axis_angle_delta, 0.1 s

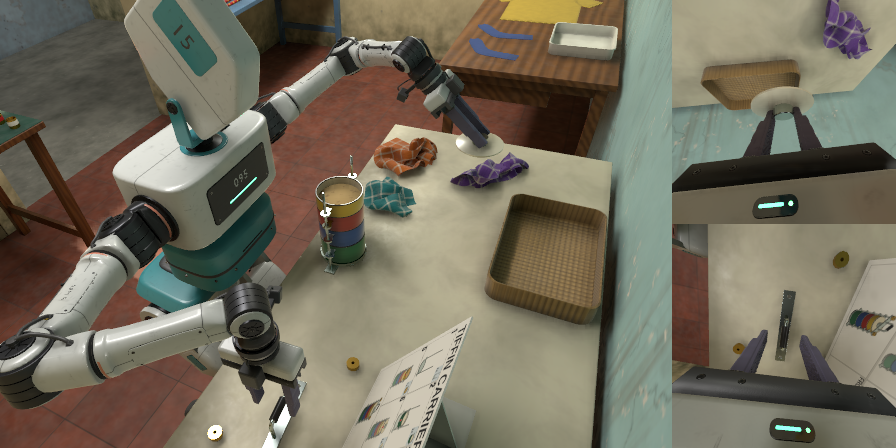R 413 -327 78, 0 0 -100, 100 10 0, 60. L 576 376 254, 70 8 -70, -11 99 0, 35. Base. Camera 737 -621 855, -38 65 -66, 89 45 -6

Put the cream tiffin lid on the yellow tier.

right position: 0.0 0.0 -2.0; rotation: 0.43 -0.90 -0.04 0.1
left position: 0.0 0.0 -1.9; gripper: 2.4
base: 0.0 0.0 0.0
